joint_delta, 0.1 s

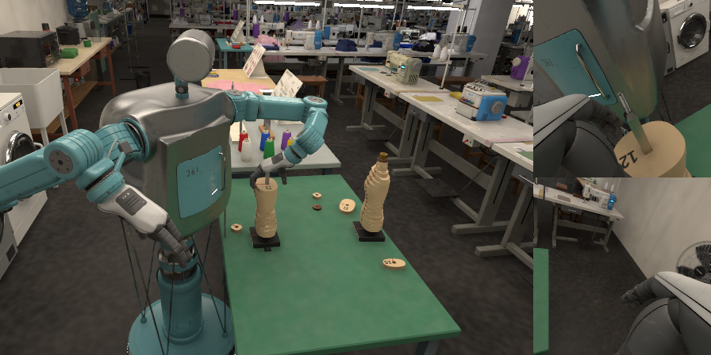R joints 139 94 -103 114 -81 76 -151, 418 -401 423, 0 31 -95, 100 0 0, 96, tips 15 -11 123, 21 103 125, 4 104 125. L joints 89 54 -88 123 124 -88 -61, 264 196 257, -22 22 -95, 71 70 0, 93, tips 15 7 124, 21 -101 125, 4 -101 125. Torso joints 296. Base. Camera 881 -774 866, -48 75 -46, 83 56 4

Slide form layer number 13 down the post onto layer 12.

R500500500501500500501500t500499500i500501500m500500500 L526463524438534472511499t500500500i500500500m500500500 B500500500
